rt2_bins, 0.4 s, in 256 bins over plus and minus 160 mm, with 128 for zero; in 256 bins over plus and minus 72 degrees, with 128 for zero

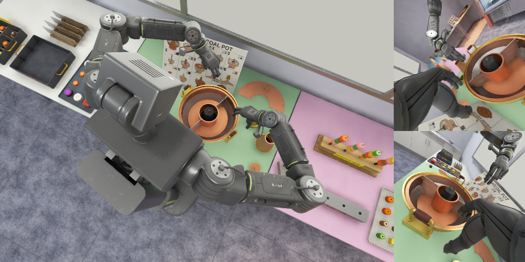R 395 -156 209, -14 8 -99, 17 98 6, 70, tips 12 -2 105, 20 81 106, 5 81 105, -8 34 55, -18 33 50. L 472 85 275, 8 -9 -99, 14 99 -8, 47, tips 13 -9 105, 20 -69 105, 5 -69 105, -9 -34 55, -18 -33 50. Base. Camera 16 -204 1228, 20 17 -96, 63 -78 0

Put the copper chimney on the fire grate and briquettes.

0 150 56 110 124 120 126 32 128 128 128 128 128 128 128 128 128 128 128 128 128 128 128 128 128 128 128 128 128 105 128 128 128 128 128 128 128 128 128 128 128 128 128 128 128 128 128 128
